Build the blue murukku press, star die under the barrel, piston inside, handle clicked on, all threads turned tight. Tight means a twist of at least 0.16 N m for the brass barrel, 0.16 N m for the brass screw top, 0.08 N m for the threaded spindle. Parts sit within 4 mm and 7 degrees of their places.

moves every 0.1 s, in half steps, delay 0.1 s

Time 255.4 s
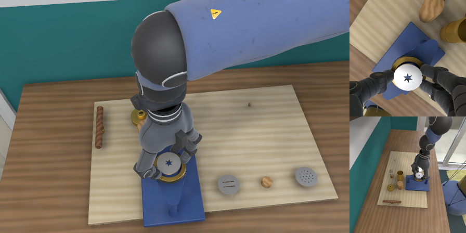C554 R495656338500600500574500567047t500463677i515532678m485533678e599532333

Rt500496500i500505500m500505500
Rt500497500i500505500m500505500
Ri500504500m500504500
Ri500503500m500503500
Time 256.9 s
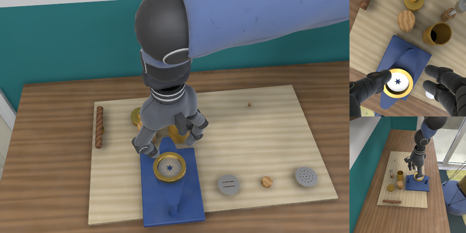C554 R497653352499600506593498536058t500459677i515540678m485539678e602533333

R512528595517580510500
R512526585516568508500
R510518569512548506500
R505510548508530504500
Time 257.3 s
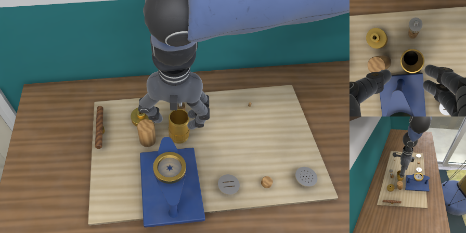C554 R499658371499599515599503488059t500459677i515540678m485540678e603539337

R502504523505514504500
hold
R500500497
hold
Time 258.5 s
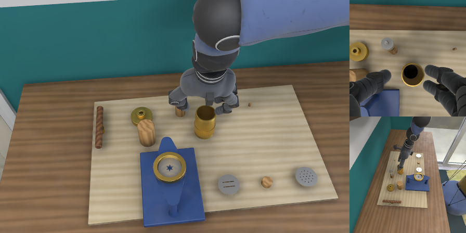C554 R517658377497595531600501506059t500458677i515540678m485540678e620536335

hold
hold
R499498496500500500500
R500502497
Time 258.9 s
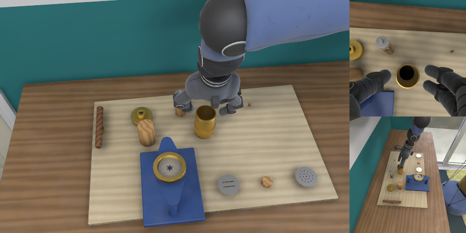C554 R518659377498595531600500508059t500458677i515540678m485540678e621536335

R499516498494500499500
R496532501489500498500
R496538501476500498500
R497536500464500499500t500505500i500495500m500496500
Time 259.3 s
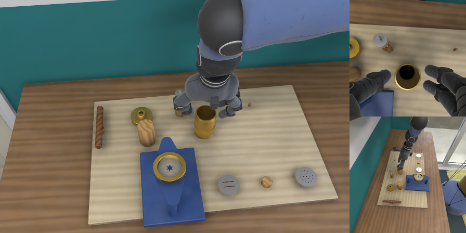C554 R518664377499597523600499508059t500458677i515540678m485540678e619540337

R498532501462500498500m500495500
R498532501467500499500t500505500i500495500
R499530498482500498500t500506500i500494500m500495500e463536514
R500528497t500506500i500494500m500495500
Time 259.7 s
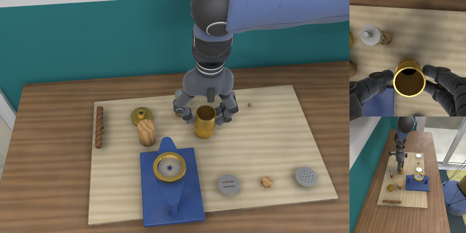C554 R518671377500600501600500508048t500464677i515534678m485535678e616547340

R499514496t500506500i500494500m500495500
Rt500503499i500497499m500499500
Rt500508498i500493498m500495499
Rt500513496i500490497m500491498
R499500496t500515495i500488497m500490497
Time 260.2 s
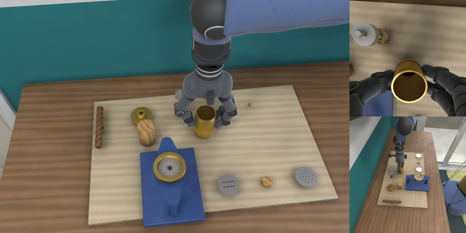C554 R518673377500600500600500508044t500467677i515533678m485533678e616548340

R501486484500496500500i500488497m500489497
R502466472500488500500
R501442447500468500500t500514496
R501428426500450500500
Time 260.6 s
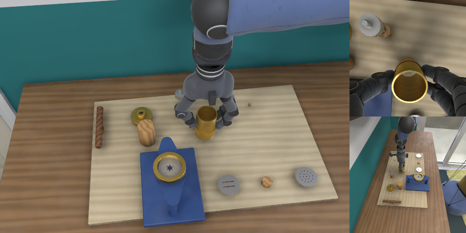C554 R518667372500600500598500519043t500467676i515533678m485532678e618543339

R498422412499432498500
R494420410499420498500e490442473
R487418411497412500500e481440470
R479418416497410500500e472442468
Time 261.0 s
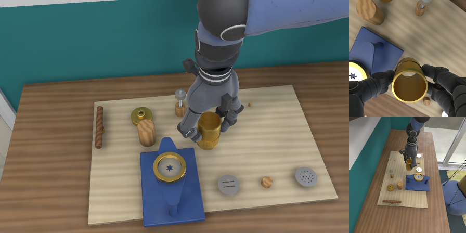C554 R517651354500600501573500568043t500468676i515533678m485532678e621529331

R459420423499410498500e452444468
R442426433499414498500e433450469
R422456453498426497500e410472481
R413492472497438500500e399496494
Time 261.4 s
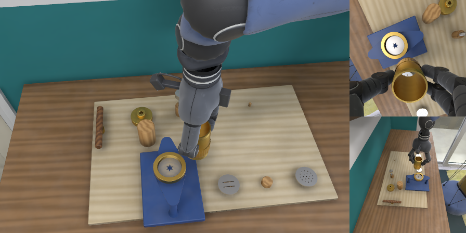C554 R506637340500600501521499598043t500468676i515533678m485532678e611516324

R429518480497458500500
R459526480498476501500
R485518483501488502500
R499504491501496502500
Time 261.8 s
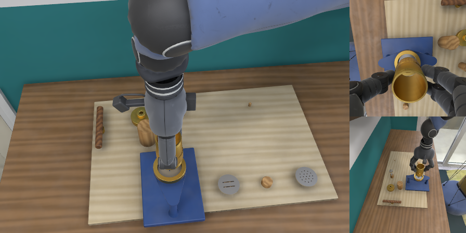C554 R496641337500600500499500600043t500467676i515533678m485532678e600517324

hold
hold
R496514498
R494526499
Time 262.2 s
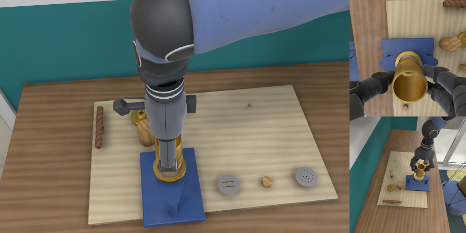C554 R495642337500600500499500600043t500468676i515533678m485532678e600517324

R496526498
R499518496
R501512494
R500508497
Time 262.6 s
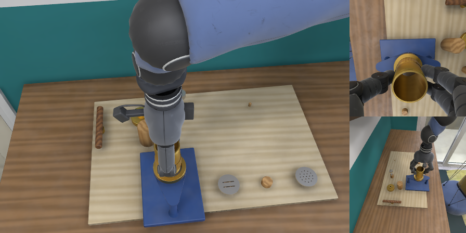C554 R495647337500600500499500600043t500468676i515533678m485532678e599520326

R499504498
hold
hold
hold
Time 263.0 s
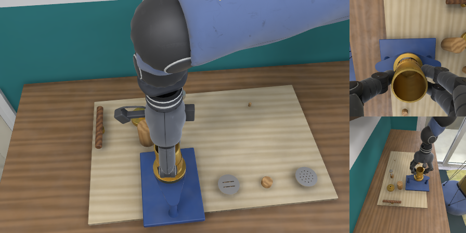C554 R495647337500600500499500600043t500467676i515532678m485532677e599520326

R498502497500522500500
R498502497500546500500
R498502497500572500500
R493500497501590502500e489538523
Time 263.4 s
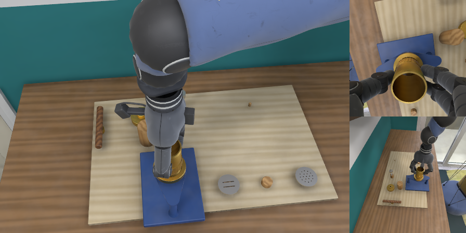C554 R495648337500600500529500596043t500467676i515532678m485532677e600523328

R494500499501600502500
R494500499501602502500
R494500499500602500500
R494500499502602499500e484538519
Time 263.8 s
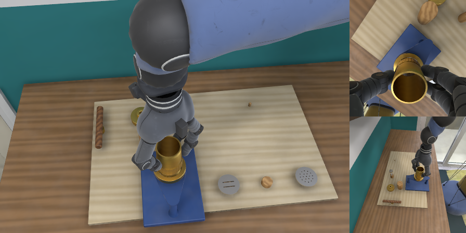C554 R495648337500600500585500552043t500467676i515532678m485532677e601529332

R494500499502602499500
R494500499501604502500
R496500501501604502500e491540519
R497500500501602502500t500512497
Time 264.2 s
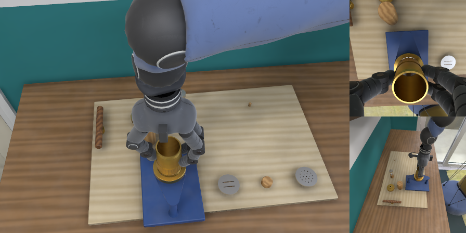C554 R495648338500600500598500480043t500468676i515533678m485533678e601535334

R497500500502602499500
R497500500500602500500e487536517
R497500500501602502500
R499500498503598500500
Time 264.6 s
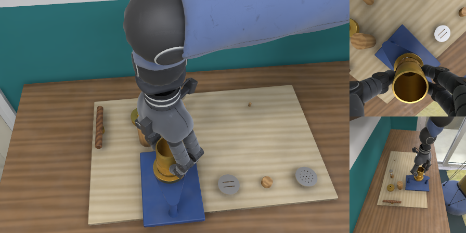C554 R495648338500600500559500419043t500468676i515533678m485533678e602540337

R499500498503592500500e489532513
R498500497500590500500e487502499
R498500497501590502500e488496497
R498500497503592500500
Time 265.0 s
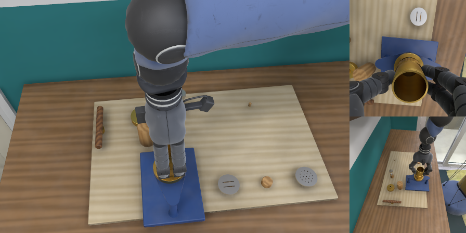C554 R495648338500600500496500400043t500468677i515533678m485533677e602540337

R498500497501590502500
R498500497500590500500e489530513
R498500497500590500500e484500499
R496500495502590499500e485494496
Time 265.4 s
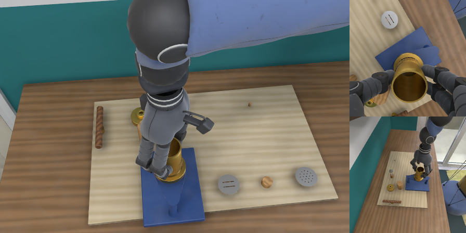C554 R496648338500600499436500423043t500467677i515533678m485532677e603541338

R498500497503590500500
R498500497501590502500t500514496m500491498e491528511
R498500497501590502500e490518507
R498500497500592500500e486496498
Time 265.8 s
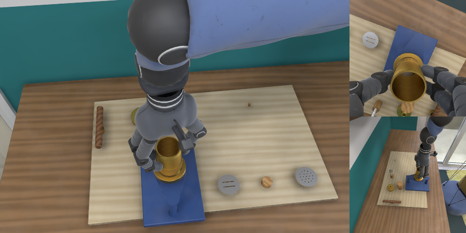C554 R496648338500600500402500478043t500466677i515532678m485531677e603542338

R496500495500594500500
R496500495502596499500e489520508
R498500497503594500500i500491498m500492498
R496500495501592502500e489524508
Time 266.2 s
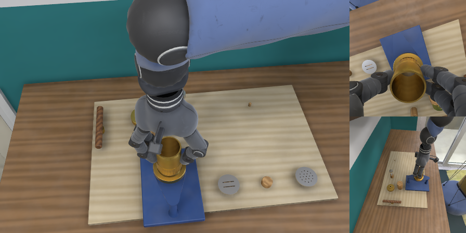C554 R496648338500600500410500545043t500466677i515531678m485531677e603542338

R496500495501572502500e488512504
R496500495500536500500
hold
hold
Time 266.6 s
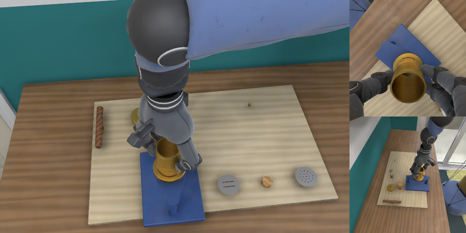C554 R496648338500600500430500571043t500466677i515531678m485531677e603542338

R499502496500498500500t500511497i500493499m500494499e489500498
R502502496500492500500t500504499i500498499m500498499e490486493
R502502496500474500500t500499500i500501500m500501500e490486493
R500502497500452500500t500497500i500501500m500502500
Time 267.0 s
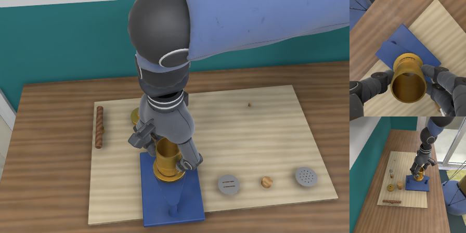C554 R496648338500600500424500565045t500466677i515533678m485533677e603538336

R500502500500428500500t500496500i500502500m500503500
R500502500500412500500t500495500i500503500m500504500
R499500498500404500500i500505500m500504500e485494496
R498498497500402500500
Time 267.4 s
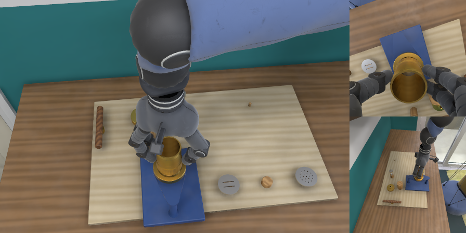C554 R496649338500600500401500511053t500461677i515536678m485537678e603535334

R498498497499402498500e480488492
R498500497499400498500i500501500
R497500500500400500500e481486491
R497500500500398500500m500501501
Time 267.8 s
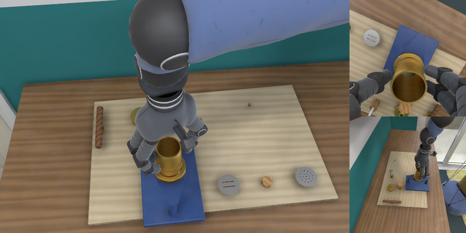C554 R495648338500600500419500442056t500460677i515539678m485538677e601529332

R499500498500398500500e479488491
R498500497499398498500
R496498495498400501500e476486488
R498500497498398501500
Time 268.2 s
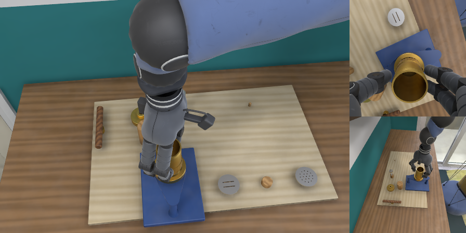C554 R495648338500600500480500402057t500460677i515539678m485539678e599524328

R498500497500398500500
R498502497500398500500e471486487
R496500495500398500500
R496498495500398500500
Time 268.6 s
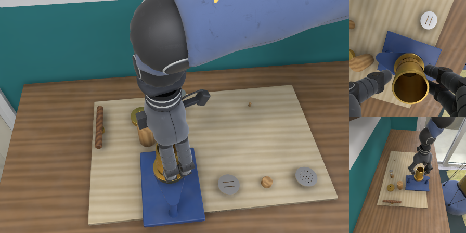C554 R495648338500600500552500415056t500460677i515539678m485539678e597517323

R499500496500400500500e472486485
R499500496500400500500
R498500494500398500500e470484482
R499500496497400500500
